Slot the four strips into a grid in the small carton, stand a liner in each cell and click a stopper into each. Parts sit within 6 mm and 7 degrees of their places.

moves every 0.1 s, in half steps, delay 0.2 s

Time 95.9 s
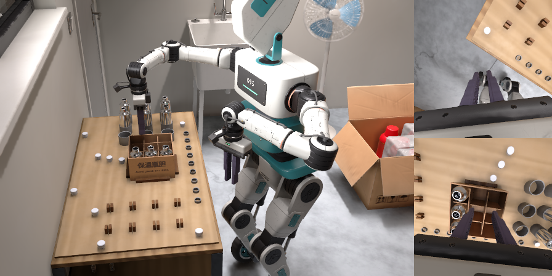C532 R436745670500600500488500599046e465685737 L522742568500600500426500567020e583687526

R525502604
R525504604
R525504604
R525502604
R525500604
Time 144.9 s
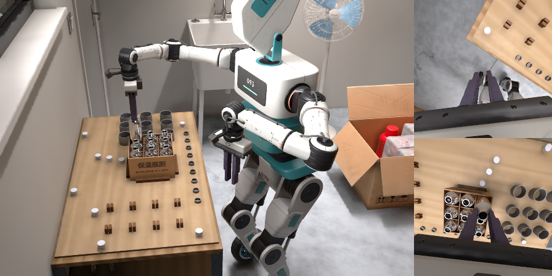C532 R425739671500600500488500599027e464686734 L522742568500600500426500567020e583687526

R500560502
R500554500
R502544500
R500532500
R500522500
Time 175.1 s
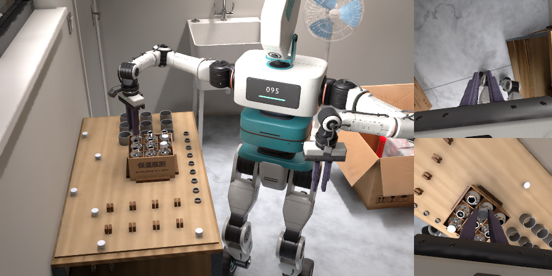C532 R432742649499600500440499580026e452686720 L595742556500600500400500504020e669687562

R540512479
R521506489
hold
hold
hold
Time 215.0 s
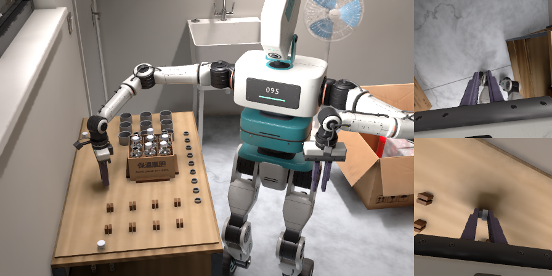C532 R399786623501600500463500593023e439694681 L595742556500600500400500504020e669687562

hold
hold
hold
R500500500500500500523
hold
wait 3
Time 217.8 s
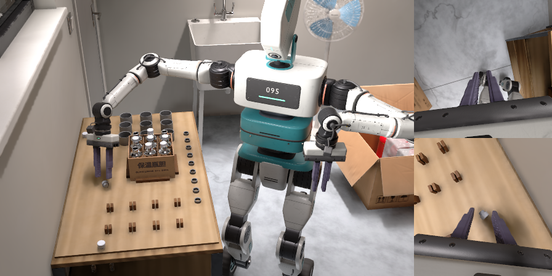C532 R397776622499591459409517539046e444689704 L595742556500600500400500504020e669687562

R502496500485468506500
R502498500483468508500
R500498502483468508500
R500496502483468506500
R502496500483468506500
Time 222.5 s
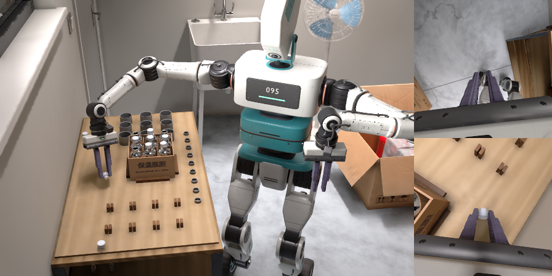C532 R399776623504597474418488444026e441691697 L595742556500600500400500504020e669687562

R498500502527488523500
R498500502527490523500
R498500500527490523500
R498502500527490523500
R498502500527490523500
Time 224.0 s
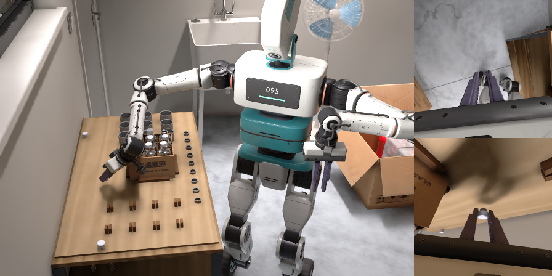C532 R398779623442572538445499417026e440704668 L595742556500600500400500504020e669687562

R500528500
R500526500
R500520500
R500508500
hold
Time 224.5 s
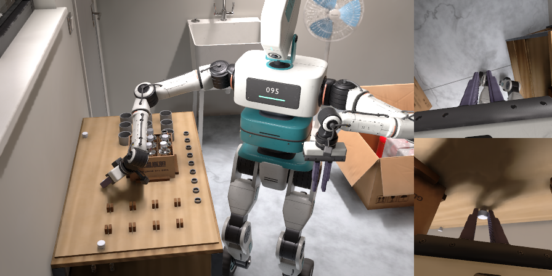C532 R398786623441571539445500416026e441707665 L595742556500600500400500504020e669687562

hold
R500500500500500500523
hold
hold
hold
hold
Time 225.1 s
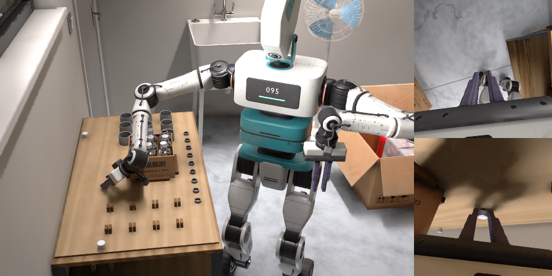C532 R398786623441571538445500416049e441707665 L595742556500600500400500504020e669687562

hold
R500490500e498490496
R500472500
R500460500498502496500
R500464500493502491500
R500474502488502483500
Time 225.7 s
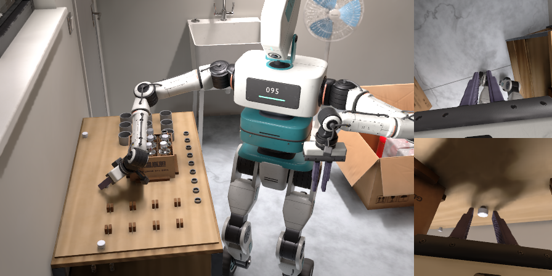C532 R398781623442572538445500416049e440704667 L595742556500600500400500504020e669687562

R500482502485504476500
R500488500480504472500
R500492500478504471500
R500492500480504470500
R500494498480504470500
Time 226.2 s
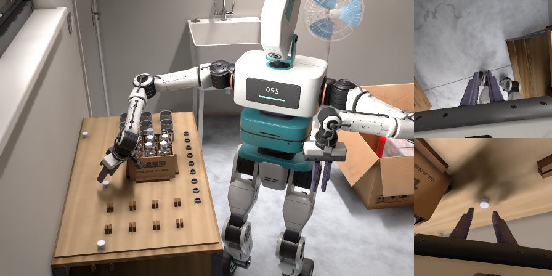C532 R398776623458586529443499418049e439699677 L595742556500600500400500504020e669687562

R502494498478504471500
R502494500478504471500
R500494500480504472500
R500494500481504474500
R502496498483502478500
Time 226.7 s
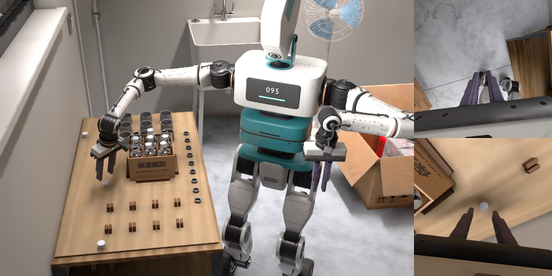C532 R399774623485598511440500420049e439696684 L595742556500600500400500504020e669687562

R502496498488502483500
R500498500495502491500
R500498500498500496500
hold
hold
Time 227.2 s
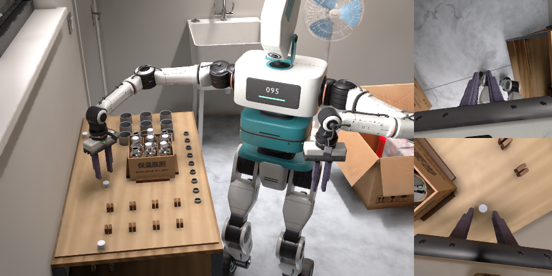C532 R399773623500600500438500421049e439695685 L595742556500600500400500504020e669687562

hold
R500516502
R500532502
R500544500
R500548500
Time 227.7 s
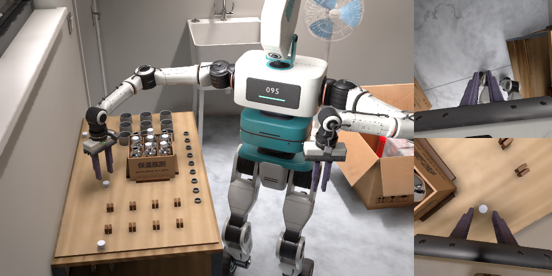C532 R399776623500600500438500421049e439696685 L595742556500600500400500504020e669687562

R502542500
R502530500
R500516500
hold
hold
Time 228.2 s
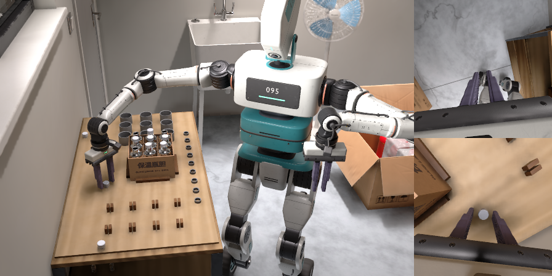C532 R399786623500600500438500421049e439699683 L595742556500600500400500504020e669687562

hold
R500498500500500500460
R500498500500500500460
R500500500500500500460
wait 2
R500500500500500500470
hold
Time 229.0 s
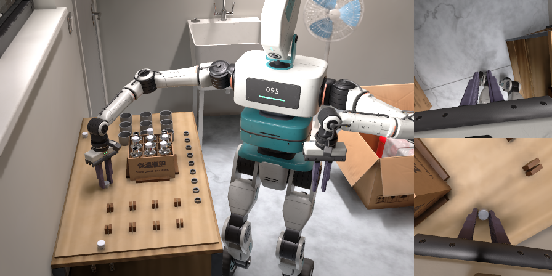C532 R399786623500600500438500421026e439699683 L595742556500600500400500504020e669687562

hold
R500490500
R500470500
R500446502
R505428507
R510414517
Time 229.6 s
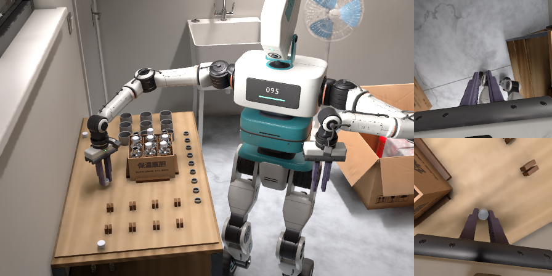C532 R399777623500600500438500421026e439697685 L595742556500600500400500504020e669687562

R513408527
R516406534
R521406538
R526412545
R531424556
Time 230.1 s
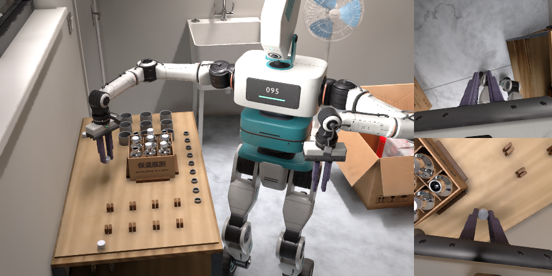C532 R403754630500600499438499421026e441690696 L595742556500600500400500504020e669687562

R537444570
R545468583e534484580
R548488589e545488585
R550502590e556486588
R550510588502500498500e561486583
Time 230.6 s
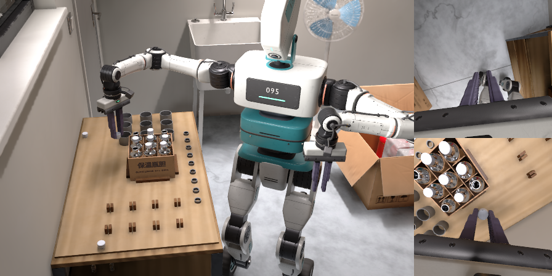C532 R415741653499600499438499421026e450685716 L595742556500600500400500504020e669687562

R545516585
R537516568
R526512549
R516508528
R505504511
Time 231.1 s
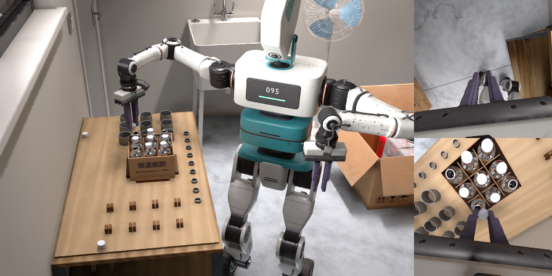C532 R425745670500600500438500421026e465681734 L595742556500600500400500504020e669687562

hold
hold
R500500500
R500502500
R500512500
R500522500
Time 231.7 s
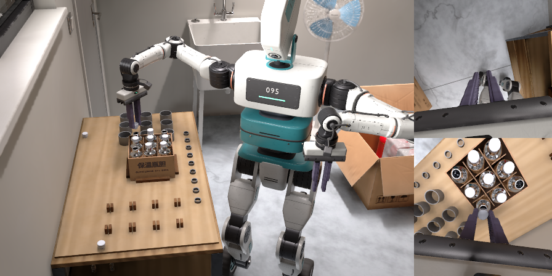C532 R426745672500600500438500421026e466681735 L595742556500600500400500504020e669687562

R500530500
R498532500
R500532502
R502530502500500498500
R502528500
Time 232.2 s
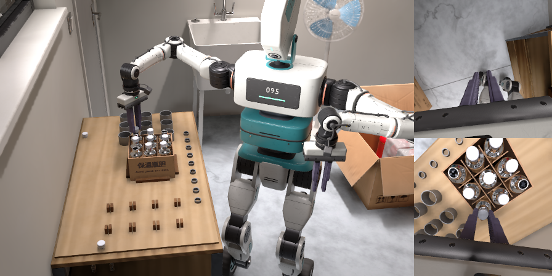C532 R426753672500600500438501421026e466681734 L595742556500600500400500504020e669687562

R502534502501500496500
R502536504
R501532504
R501526504502500498500
R501516504502500500500e502508504
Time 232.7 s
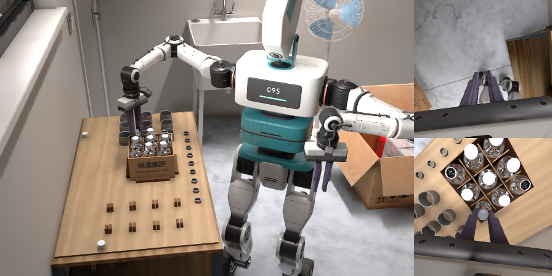C532 R426754671501600500438500422026e466681734 L596743556500600500400500504020e669687562

R501510504
R498504502502500500500
hold
hold
hold
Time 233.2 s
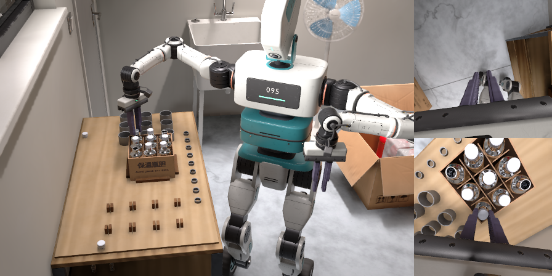C532 R426754672501600500438500421026e466682734 L595743556500600500400500504020e669687562

R500500500500500500500
hold
hold
hold
R500500500500500500523
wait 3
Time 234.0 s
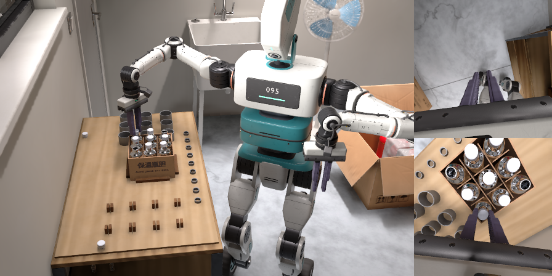C532 R426754671501600500438500421026e466682734 L595742556500600500400500504020e669687562

hold
hold
R498494500
R498476502500500502500
R495462507
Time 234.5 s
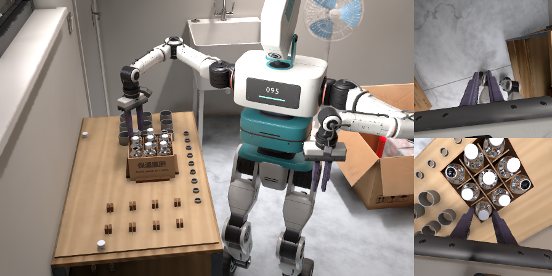C532 R425752672501600500438500421049e466681734 L595742556500600500400500504020e669687562

R486462514502498502500
R467476524504496503500
R444502537505494507500
R430524549505492509500e500502500
R421534557507492511500e496506497
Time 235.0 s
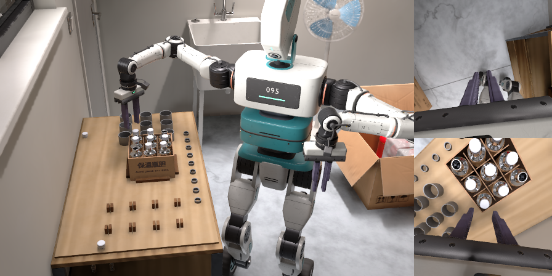C532 R418747677497600502440500420049e467680735 L595742556500600500400500504020e669687562

R415536559508492513500e493504495
R413536560508490513500e493502495
R415536561506490513500e491504493
R415536559506490513500e487508490
R413536560508492515500
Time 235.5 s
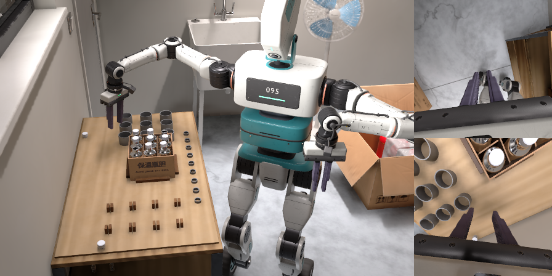C532 R396756693487599507447499415049e465682733 L595742556500600500400500504020e669687562

R413538558508492515500
R415538559508490513500
R413536560508490513500
R415534557506490515500
R418532553506492513500
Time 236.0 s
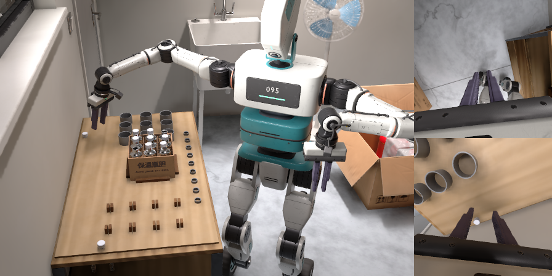C532 R373766710475596513455500411049e458684727 L595742556500600500400500504020e669687562

R429528547505492511500
R446522533505494509500
R464512521503496508500
hold
R496502502
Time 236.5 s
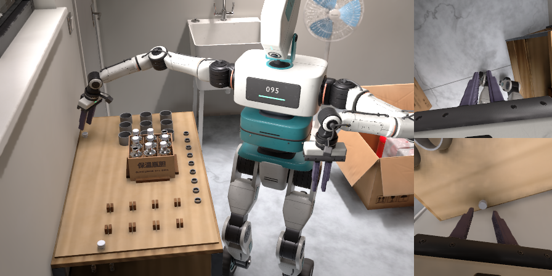C532 R356773721466593515461500408049e451688717 L595742556500600500400500504020e669687562

hold
hold
R500500498
hold
R500512500e500508498
R500526500
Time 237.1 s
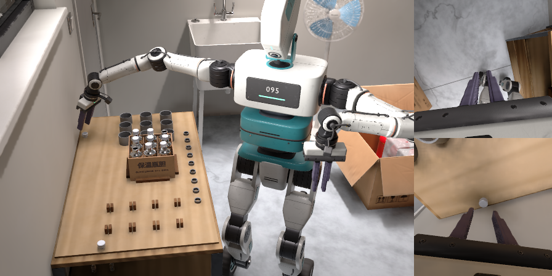C532 R356773722465593515461500408049e451688717 L595742556500600500400500504020e669687562

R500540500
R502546500
R502542500
R502532500
R500518502
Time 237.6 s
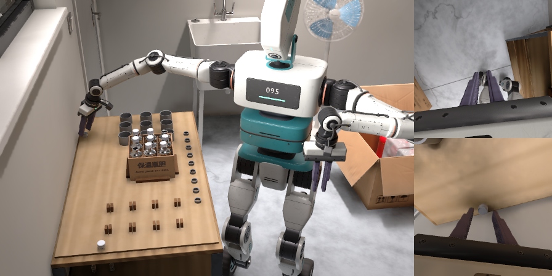C532 R356783721465593515461500408049e448691713 L595742556500600500400500504020e669687562

hold
R500500500
hold
R500500500500500500460
R500500500500500500460
R500500500500500500460
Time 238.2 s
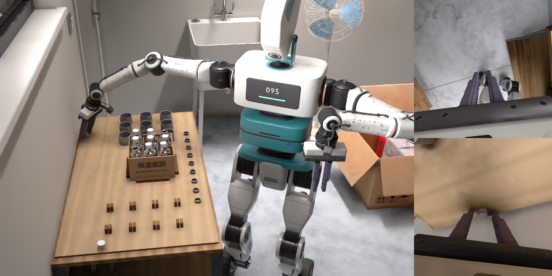C532 R356786722465593515461500408049e447691712 L595742556500600500400500504020e669687562

R500500500500500500460
R500500500500500500490
R500500500500500500490
R500500500500500500490
R502484500
R502464498
R507442493
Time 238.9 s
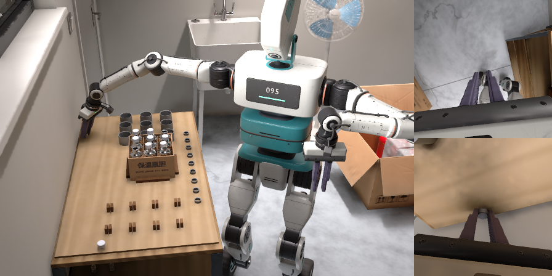C532 R356784721465593515461500408026e448691713 L595742556500600500400500504020e669687562

R514426486
R525418473
R537416459
R542416452e531484538
R546420452
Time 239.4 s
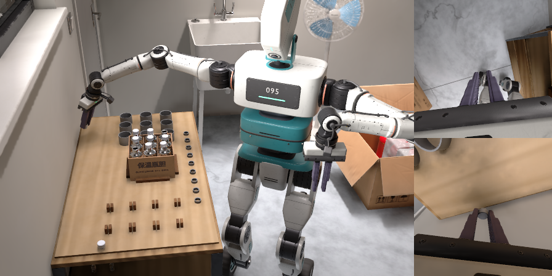C532 R360767717465592515461500408026e456685724 L595742556500600500400500504020e669687562

R550426447
R553432441
R560446434
R566460429
R569478425e502498502
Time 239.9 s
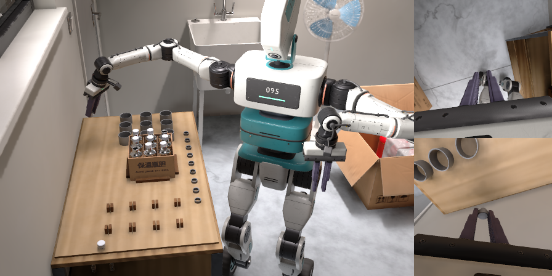C532 R375744701464592515461500408026e462681731 L595742556500600500400500504020e669687562

R570490420e496504497
R572498418e493504495
R574504420e489502489
R574506420e482506482
R572504420
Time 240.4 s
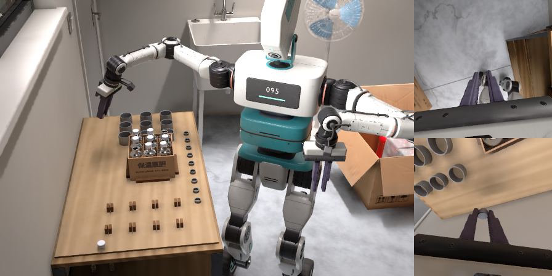C532 R394740680464592515461499408026e462681730 L595742556500600500400500504020e669687562

R572502420
R573502422
R573504422
R571508422
R567512425
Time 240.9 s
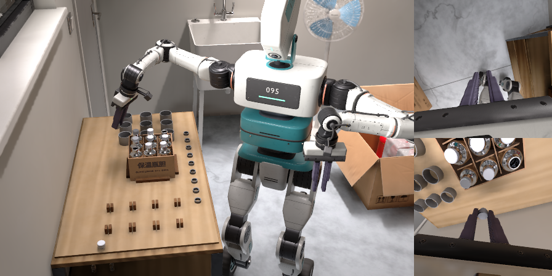C532 R413741658465592515461500408026e454682721 L595742556500600500400500504020e669687562

R562516432
R548516448
R532514464
R518508482
hold
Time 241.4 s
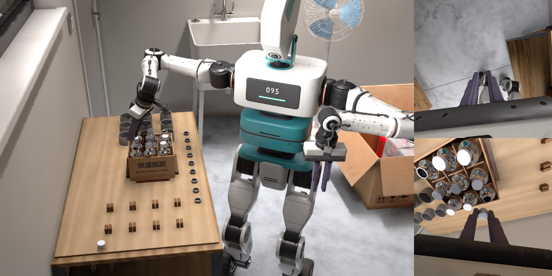C532 R427744643465592515461500408026e445686707 L595742556500600500400500504020e669687562

hold
hold
R500512498
R500524498
R500530500
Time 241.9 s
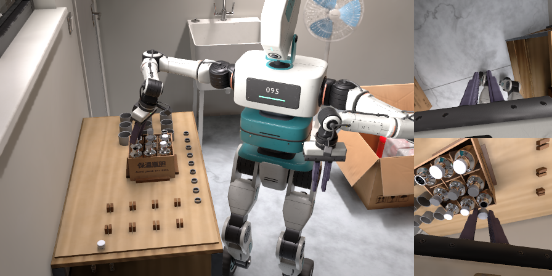C532 R429745641465593514461500408026e444687706 L595742556500600500400500504020e669687562

R500532500
R500532502
R502532500502500498500
R502528502
R504536501501500494500
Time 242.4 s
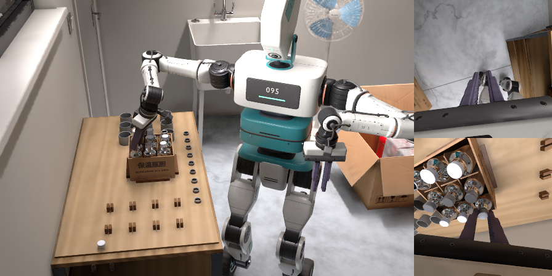C532 R428753641465592515461500408026e444687705 L595742556500600500400500504020e669687562

R502538504
R502532504
R502524504
R500516502499500496500
R498508502
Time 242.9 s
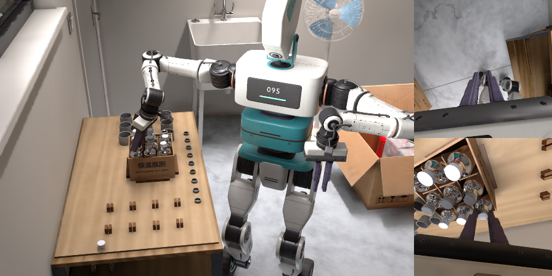C532 R429753641465592515460500408026e444687705 L596743556500600500400500504020e669687562

R498504502500500498500
R500502502
hold
hold
R500502500500498500522
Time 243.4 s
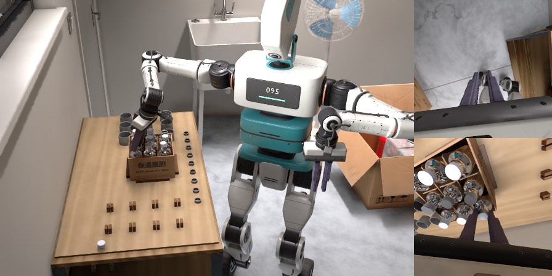C532 R429753641465593515460500408026e444687705 L595742556500600500400500504020e669687562

hold
hold
hold
hold
hold
R500496500
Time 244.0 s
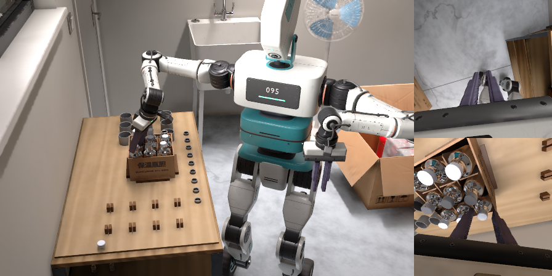C532 R429754641465593515461500408048e444687706 L595742556500600500400500504020e669687562

R500480500
R500462498500502498500
R498450484496506499500
R496452466492512497500
R491468447487520494500
R489488433485526492500
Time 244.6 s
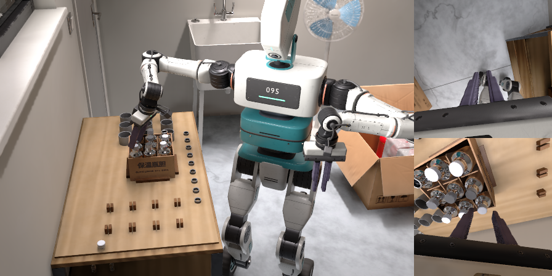C532 R428744637467594513457497410048e443687703 L595742556500600500400500504020e669687562

R489504427483530494500
R490516425481530494500e488508451
R488524425479530493500e490508455
R488528425479530493500e493508459
R488528425481530492500
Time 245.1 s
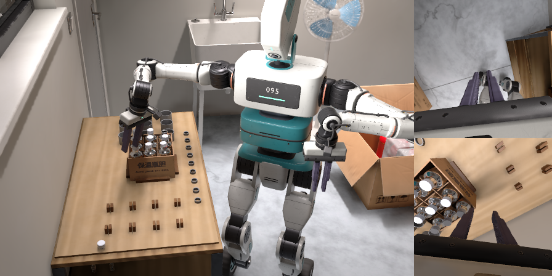C532 R425745618477597505433488426048e439690689 L595742556500600500400500504020e669687562

R488526425481528494500
R489528427479528495500
R488526425479530493500
R488526425479530493500
R488526425479530495500
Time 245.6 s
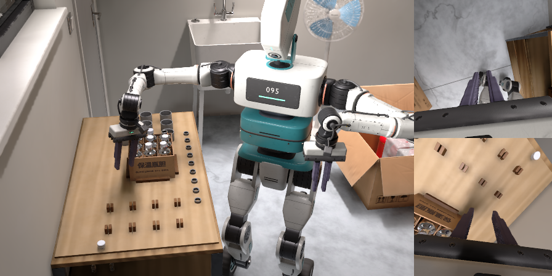C532 R422752597484598493415482451048e438694676 L595742556500600500400500504020e669687562

R486526425481530494500
R486526425481530492500
R486526425479528493500
R486526425479528493500
R486524425479530495500e509512459
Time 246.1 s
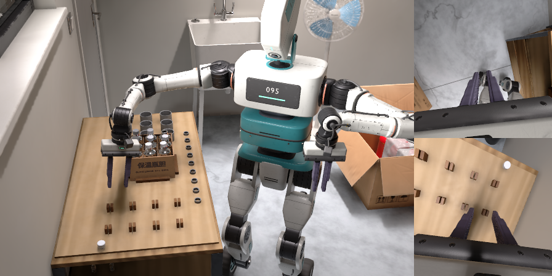C532 R418760576487597479403483481048e440700664 L595742556500600500400500504020e669687562

R486524425481530494500
R486524423479530493500
R486526425479530493500
R484524425479530495500
R484522425481530494500
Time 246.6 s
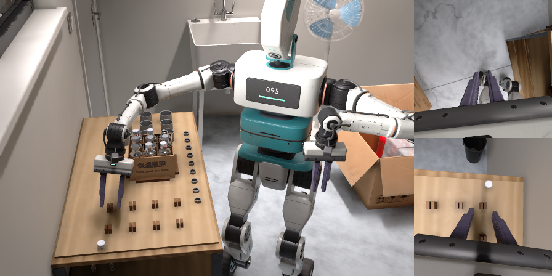C532 R415766558486593467401489509048e444704651 L595742556500600500400500504020e669687562

R487522429481528494500
R488520435483526494500
R488516451485520496500
R492510467490512499500
R496504484496506501500
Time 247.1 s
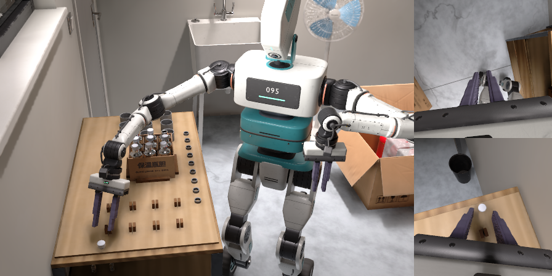C532 R411773538482588455407499537048e451709638 L595742556500600500400500504020e669687562

hold
hold
hold
R498516500
R498532502
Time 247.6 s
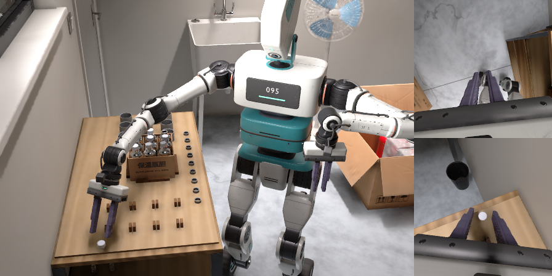C532 R410773536480587454408500539048e452709636 L595742556500600500400500504020e669687562

R500542502
R500546502
R500540500
R500530500
R500514500
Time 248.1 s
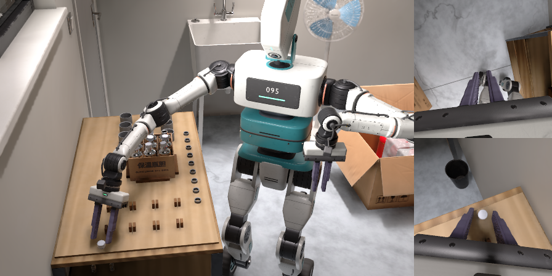C532 R410783536480587454408500539048e455713634 L595742556500600500400500504020e669687562

R500506500
hold
hold
R500500500500500500460
R500500500500500500460
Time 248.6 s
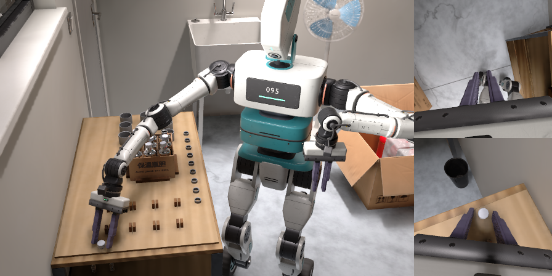C532 R410786536480587454408500539048e455714634 L595742556500600500400500504020e669687562

R500500500500500500460
R500500500500500500461
hold
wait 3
Re504512501
Re508520501
